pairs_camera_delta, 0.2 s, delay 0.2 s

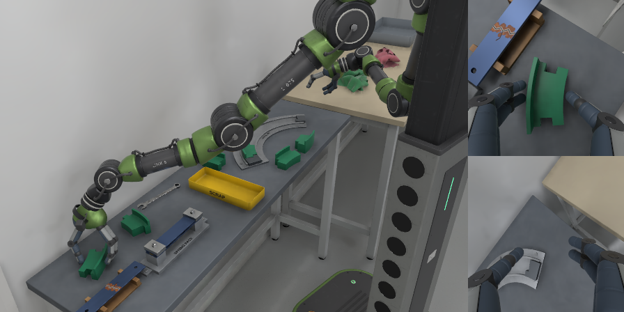R 365 -298 1931, -46 51 73, 88 17 44, 70, tips 0 -44 146, 12 43 146, -12 43 146. L -379 277 1206, 8 99 14, -99 7 10, 62, tips 0 40 146, 12 -39 147, -12 -39 147. Base. Camera 880, -3 -85 -52

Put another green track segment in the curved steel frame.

R: position x=+0 y=+0 z=+0 grip=+1 thumb thumb_x=+0 thumb_y=+0 thumb_z=+0 index index_x=+0 index_y=+0 index_z=+0 middle middle_x=+0 middle_y=+0 middle_z=+0 | L: position x=+0 y=+0 z=+0 grip=-28 thumb thumb_x=+0 thumb_y=-15 thumb_z=-2 index index_x=+0 index_y=+13 index_z=-1 middle middle_x=+0 middle_y=+13 middle_z=-1 | base forward=+0 left=+0 turn_left=+0.0
